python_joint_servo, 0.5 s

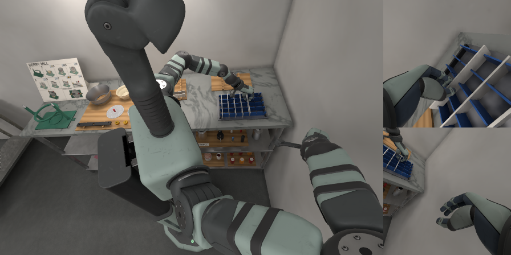R joints 152 36 28 128 18 8 -40, 482 -133 302, 14 9 -99, 85 49 17, 14, tips 13 26 105, 20 53 106, 5 52 106, -9 34 55. L joints 76 60 75 81 21 2 -95, 574 340 49, 9 0 -100, -91 40 -9, 1, tips 12 -33 104, 20 -46 105, 6 -46 106, -8 -35 52. Torso joints 829. Base. Camera 85 -301 862, 9 58 -81, 93 -34 -13
right.servo_j([2.661, 0.633, 0.484, 2.235, 0.320, 0.139, -0.692])
right.gripper.move(0.014)
right.move_thumb(0.013, 0.026, 0.105)
right.move_index(0.020, 0.053, 0.106)
right.move_middle(0.005, 0.052, 0.106)
right.move_ring(-0.009, 0.034, 0.055)
left.servo_j([1.332, 1.055, 1.317, 1.410, 0.362, 0.027, -1.666])
left.gripper.move(0.001)
left.move_thumb(0.012, -0.033, 0.104)
left.move_index(0.020, -0.046, 0.105)
left.move_middle(0.006, -0.046, 0.106)
left.move_ring(-0.008, -0.035, 0.052)
torso.move(0.829)
base.move(0.000, 0.000, 0.000)

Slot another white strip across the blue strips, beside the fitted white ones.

right.move_thumb(0.012, 0.026, 0.105)
right.move_middle(0.005, 0.052, 0.105)
left.servo_j([1.300, 1.036, 1.311, 1.360, 0.324, -0.021, -1.658])
left.gripper.move(0.000)
left.move_thumb(0.013, -0.036, 0.104)
left.move_index(0.020, -0.045, 0.105)
left.move_middle(0.005, -0.044, 0.105)
left.move_ring(-0.008, -0.034, 0.052)
